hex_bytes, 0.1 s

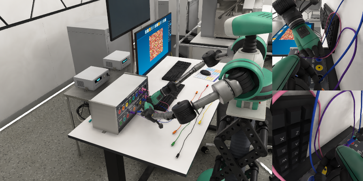R 22 970 1607, -74 33 58, -43 43 -79, 0, tips 18 42 104, 19 52 106, 6 45 63, -10 43 56, -22 42 51. L -14 963 1448, -60 57 57, -50 28 -82, 0, tips 18 -40 107, 19 -52 108, 7 -45 63, -10 -43 56, -22 -42 51. Base. Camera 1031, -3 48 88, 100 6 0

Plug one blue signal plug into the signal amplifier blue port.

7F57F5825800800800FFF7FF8007F4800800800800800800800800800800800800800800800800800800FFF800800800800800800800800800800800800800800800800800800
